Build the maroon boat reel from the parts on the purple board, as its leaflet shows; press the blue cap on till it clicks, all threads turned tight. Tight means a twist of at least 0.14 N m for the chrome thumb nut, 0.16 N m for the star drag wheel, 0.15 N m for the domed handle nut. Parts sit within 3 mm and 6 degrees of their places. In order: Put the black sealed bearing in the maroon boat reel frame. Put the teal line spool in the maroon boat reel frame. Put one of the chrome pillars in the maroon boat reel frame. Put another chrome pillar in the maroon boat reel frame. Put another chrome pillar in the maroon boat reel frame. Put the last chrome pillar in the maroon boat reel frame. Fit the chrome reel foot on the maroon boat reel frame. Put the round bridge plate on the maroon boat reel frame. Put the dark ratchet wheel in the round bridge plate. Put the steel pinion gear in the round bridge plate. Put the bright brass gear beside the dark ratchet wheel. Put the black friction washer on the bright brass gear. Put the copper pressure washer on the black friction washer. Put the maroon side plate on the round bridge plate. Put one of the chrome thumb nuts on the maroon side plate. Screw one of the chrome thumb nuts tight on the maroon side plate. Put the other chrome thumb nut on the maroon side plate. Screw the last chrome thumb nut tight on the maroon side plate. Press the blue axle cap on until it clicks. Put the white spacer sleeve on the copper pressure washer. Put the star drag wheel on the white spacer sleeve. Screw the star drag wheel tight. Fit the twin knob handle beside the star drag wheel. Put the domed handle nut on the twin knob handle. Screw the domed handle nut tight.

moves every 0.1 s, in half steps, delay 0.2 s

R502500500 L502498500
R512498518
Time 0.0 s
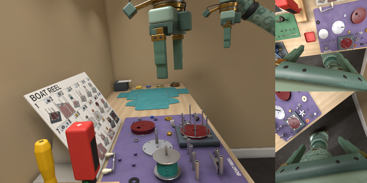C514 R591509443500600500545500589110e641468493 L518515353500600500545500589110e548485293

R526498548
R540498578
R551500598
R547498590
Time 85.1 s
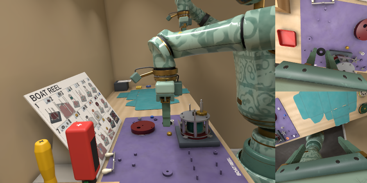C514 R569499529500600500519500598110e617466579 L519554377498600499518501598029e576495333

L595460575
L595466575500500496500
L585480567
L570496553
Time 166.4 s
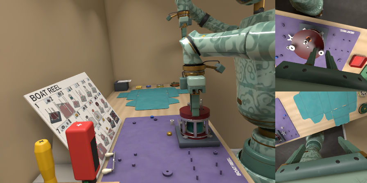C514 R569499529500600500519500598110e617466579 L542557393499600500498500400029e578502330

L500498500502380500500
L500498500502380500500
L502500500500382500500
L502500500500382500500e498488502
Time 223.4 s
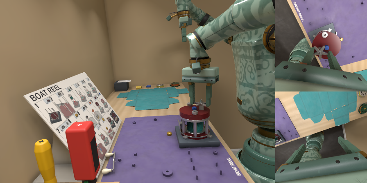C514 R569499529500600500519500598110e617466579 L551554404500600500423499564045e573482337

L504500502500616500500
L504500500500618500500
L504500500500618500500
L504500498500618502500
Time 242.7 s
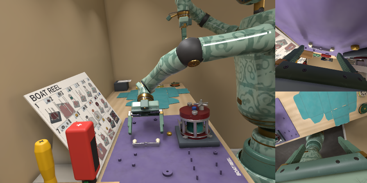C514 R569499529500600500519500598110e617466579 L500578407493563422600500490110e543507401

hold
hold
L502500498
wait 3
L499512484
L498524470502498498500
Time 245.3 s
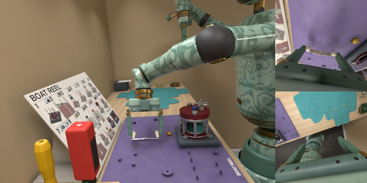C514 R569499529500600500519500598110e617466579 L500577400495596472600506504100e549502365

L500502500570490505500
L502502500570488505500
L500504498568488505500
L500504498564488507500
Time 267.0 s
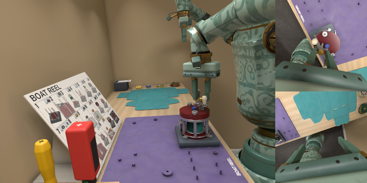C514 R569499529500600500519500598110e617466579 L551549404499600500424499565030e575480337

L500500500500502500480
hold
hold
hold
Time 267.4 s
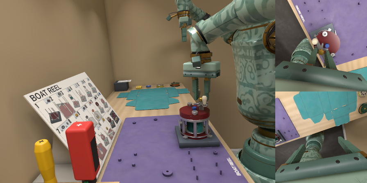C514 R569499529500600500519500598110e617466579 L551549404499600500424499565018e575480337

L500498500500508500500
L502498500500548500500
L502500500500590500500
L502500500500612500500e498514498
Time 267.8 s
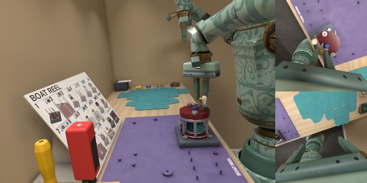C514 R569499529500600500519500598110e617466579 L551549404500600500428500570018e575480337

L502500500500616500500
L502500500500616500500
L502500500500618500500
L502500500500618500500
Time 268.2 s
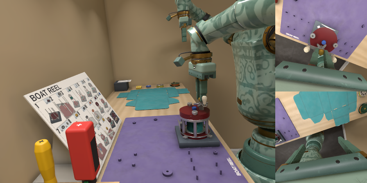C514 R569499529500600500519500598110e617466579 L551549404500600500512500599018e574485336

L502500500500616500500
L502500500500616500500
L502500500500618502500e500510498
L502500500500618502500
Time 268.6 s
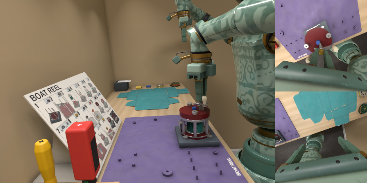C514 R569499529500600500519500598110e617466579 L551549404500600500583500556018e574489335

L502500500500618500500
L502498500500616500500
L502500500500616502500
L502498500500618502500
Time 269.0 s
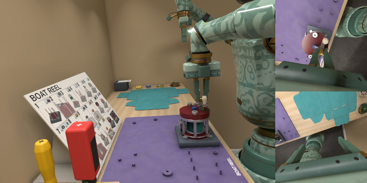C514 R569499529500600500519500598110e617466579 L551550404500600501596500473018e574491335

L502498500500618500500
L502498500500618500500e498510502
L502498500500616502500
L502498500500616502500
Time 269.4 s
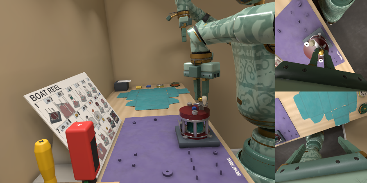C514 R569499529500600500519500598110e617466579 L551550403500600500542500409018e573494335

L502500500500618500500
L502500502500618500500
L502500502500616500500e498506500
L502498502500618500500
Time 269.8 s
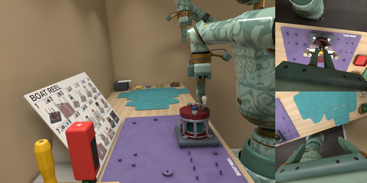C514 R569499529500600500519500598110e617466579 L551550403500600500459500409018e573497335

L502498500500618502500
L502498500502616502500
L502498502500608500500
L502498502500570500500
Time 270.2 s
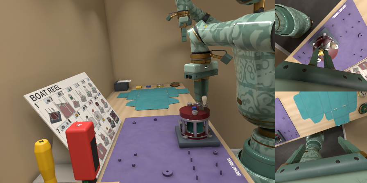C514 R569499529500600500519500598110e617466579 L551550403499600501404500472018e573500334

hold
L502498502500504500500
hold
hold
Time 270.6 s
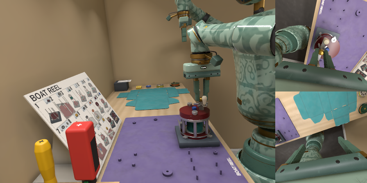C514 R569499529500600500519500598110e617466579 L551550403500600500400500502018e573501335

L502498502502500500512
hold
hold
hold
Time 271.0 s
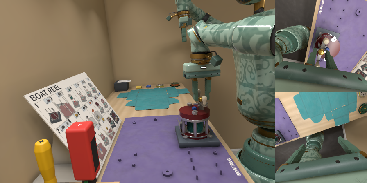C514 R569499529500600500519500598110e617466579 L551550404500600501400500503030e573501335

L500500498500490500500
L500500498500452500500
L500500500500408500500
L502500500500386498500
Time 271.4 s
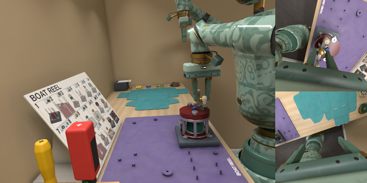C514 R569499529500600500519500598110e617466579 L551550404500600501401500489030e573501335

L502498500500384498500e502480498
L500498500500384500500
L500498500500382500500
L502500500500382498500
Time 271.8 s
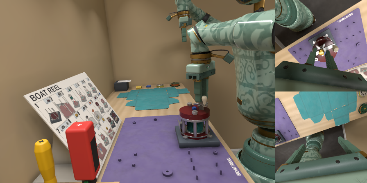C514 R569499529500600500519500598110e617466579 L551550404500600501434500425030e573498334

L502500500500384498500
L500498500500384500500
L500498498500382500500
L500498498500382500500
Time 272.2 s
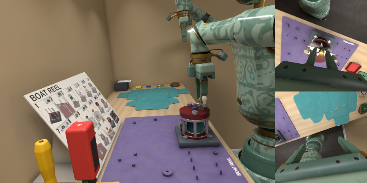C514 R569499529500600500519500598110e617466579 L551550404500600501524501403030e573495335

L502500500500384498500e500480504
L502500500500384498500
L500498500500382500500
L500498500500382500500
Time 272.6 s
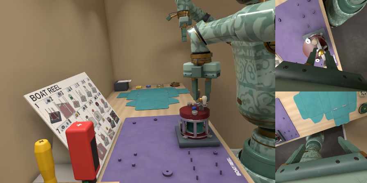C514 R569499529500600500519500598110e617466579 L551550404500600501589501455030e574492335

L502500500500384498500
L502500500500384498500
L500498500500382500500
L500498498500382500500e504480502
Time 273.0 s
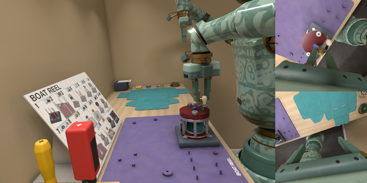C514 R569499529500600500519500598110e617466579 L552550404500600501592500539030e574489335

L502500500500384500500
L502500500500384500500
L500498500502382498500
L500498498502382498500
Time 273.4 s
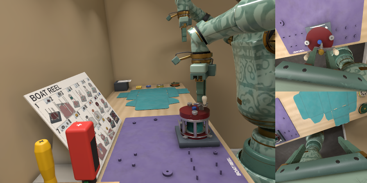C514 R569499529500600500519500598110e617466579 L552550404499600500541500591030e574486335

L500498500500382500500
L502500500500384500500
L502500500500392500500e504476504
L502498498500432500500
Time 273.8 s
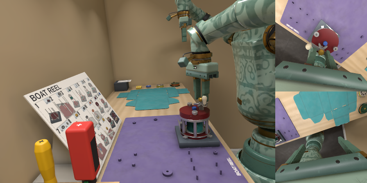C514 R569499529500600500519500598110e617466579 L551550404500600500456499590030e575483336

L500498500500474500500
hold
hold
L502498500500500500480
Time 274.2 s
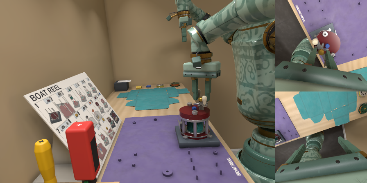C514 R569499529500600500519500598110e617466579 L551550404500600500424499565030e575480337

hold
hold
hold
L500500498500510500500
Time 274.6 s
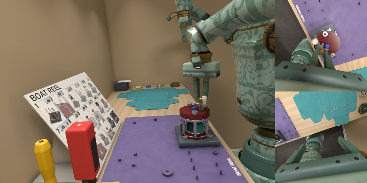C514 R569499529500600500519500598110e617466579 L551550404500600500424499565017e575480337

L500500500500548500500
L500500500500590500500
L502500500500612502500
L502500500500616502500
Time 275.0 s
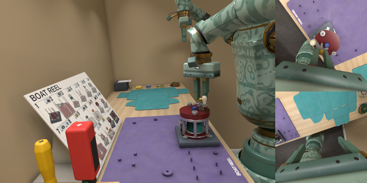C514 R569499529500600500519500598110e617466579 L551550404500600500441500581017e575480337

L502500500500618500500
L500500500500618500500
L500500500500616500500
L500500500500616500500
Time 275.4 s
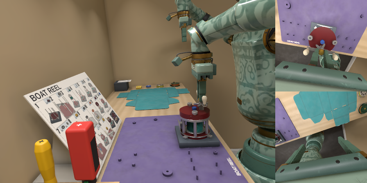C514 R569499529500600500519500598110e617466579 L551550404500600501522499597017e575485336

L502500500500618502500e500508500
L502500500500618502500
L502500500498616502500
L502500500498616500500
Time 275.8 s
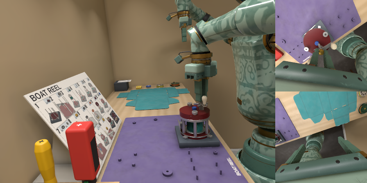C514 R569499529500600500519500598110e617466579 L551550404499600501593500537017e574489335

L502500502500616500500
L502500502500616500500
L502500500500618500500
L502500500500618500500
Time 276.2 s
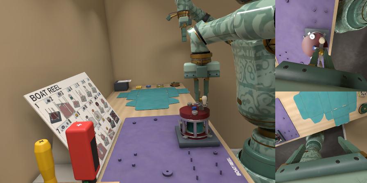C514 R569499529500600500519500598110e617466579 L551550404500600500593500464017e574491335

L502500500500616500500
L502500502500616502500e498508502
L502500502500616502500
L502500502500618500500
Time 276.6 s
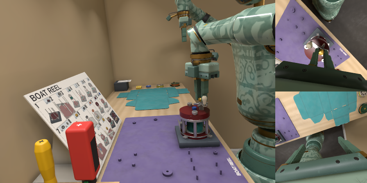C514 R569499529500600500519500598110e617466579 L551550403499600500523500403017e573495335

L502500502500618500500
L502500502500618500500
L502500502500616500500
L502500502500616500500e498508502
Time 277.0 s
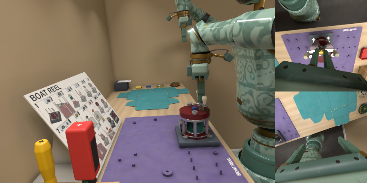C514 R569499529500600500519500598110e617466579 L551550403499600500450500413017e573497335

L502500502500618500500
L502500502502610500500
L502500502502568500500
L502500502500526500500
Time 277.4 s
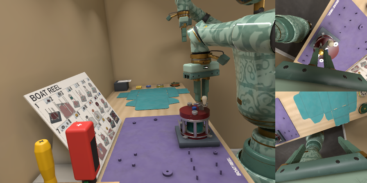C514 R569499529500600500519500598110e617466579 L551550403500600500402500481017e573499335

hold
hold
L502500502502498500513
hold
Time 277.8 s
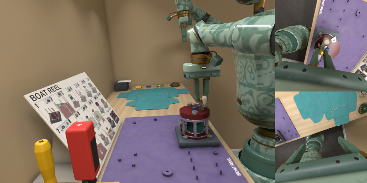C514 R569499529500600500519500598110e617466579 L551550403500600500400500502017e573501335

hold
hold
L500498500500492500500
L500498500500452500500
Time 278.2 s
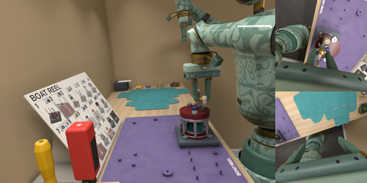C514 R569499529500600500519500598110e617466579 L552550404500600501400500501030e573501335

L500500500500410500500
L500500498500388500500
L502498498500382498500
L502498500500382498500e502480498
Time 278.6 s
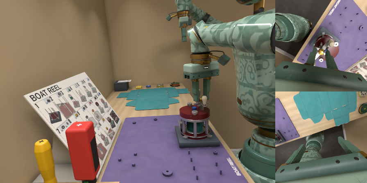C514 R569499529500600500519500598110e617466579 L551550404499600501414500449030e573499335

L500500500500384500500
L500498500500384500500
L502498500500382500500
L502498500500382500500
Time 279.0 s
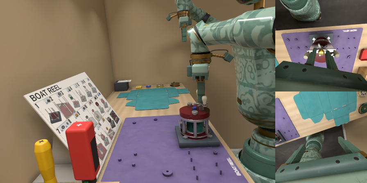C514 R569499529500600500519500598110e617466579 L551550404499600501472500404030e573496335

L500500500500384500500
L500500500500384498500
L500500500500384498500
L502498500500384500500e502480500
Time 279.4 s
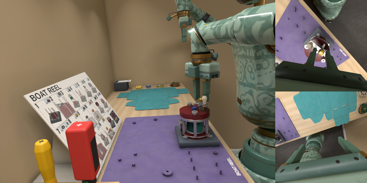C514 R569499529500600500519500598110e617466579 L551550404499600500564501423030e573494335

L502498500500382500500
L502498498500382500500
L500500498500384500500
L500500500502384500500
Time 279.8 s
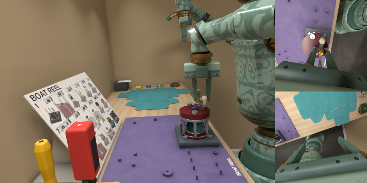C514 R569499529500600500519500598110e617466579 L552550404499600500600501498030e574490335

L500498500502384500500
L502498500500382498500e502480504
L502500500500382498500
L500500500500384500500
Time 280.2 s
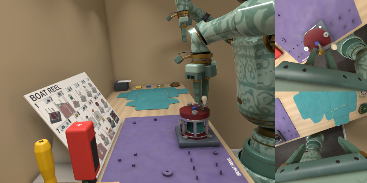C514 R569499529500600500519500598110e617466579 L551550404499600501574500567030e574489335

L500498500500384500500
L502498500502384500500
L502498500502382500500
L500500498500382498500
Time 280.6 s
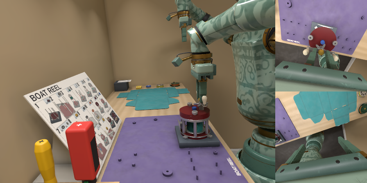C514 R569499529500600500519500598110e617466579 L551550404499600500498500600030e574485336

L500500500500392498500e502476506
L500498500500432500500
L502498500500474502500
hold
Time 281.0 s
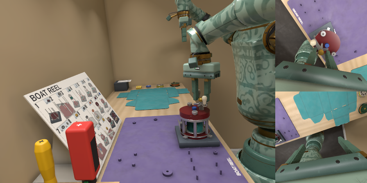C514 R569499529500600500519500598110e617466579 L551550404500600500427500568030e575481337

hold
L500498500500500500479
hold
hold
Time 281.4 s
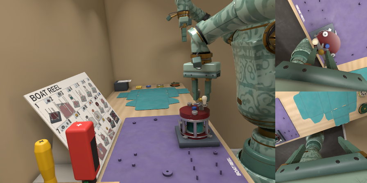C514 R569499529500600500519500598110e617466579 L551550404499600500423499564019e575480337

hold
L500500500500508500500
L500500500500548500500
L500500500500592500500
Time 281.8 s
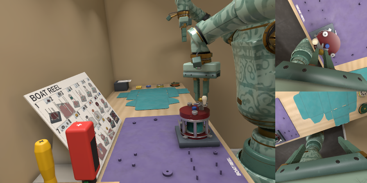C514 R569499529500600500519500598110e617466579 L551550404499600500425499566017e575480337

L500500500500614500500
L500500500500616500500
L500500500500616500500
L500500500500618500500
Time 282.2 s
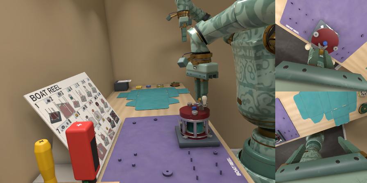C514 R569499529500600500519500598110e617466579 L551550404500600500490500599017e574484336

L500500500500618502500
L500500500500618502500
L500500500500618500500e500508496
L500500500500616500500
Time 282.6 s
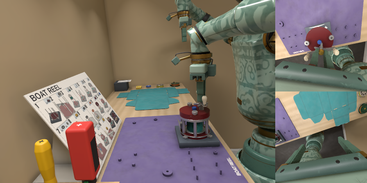C514 R569499529500600500519500598110e617466579 L551550404500600501561500580017e574487335

L500500500500616502500
L500500500500616502500
L500500500500618502500
L502500500500618502500
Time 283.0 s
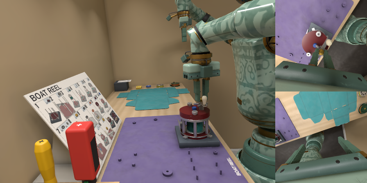C514 R569499529500600500519500598110e617466579 L551550404500600501600500506017e574490335

L502500500500618502500
L502500500500616502500
L502500500500616500500e498508502
L502500502500618500500
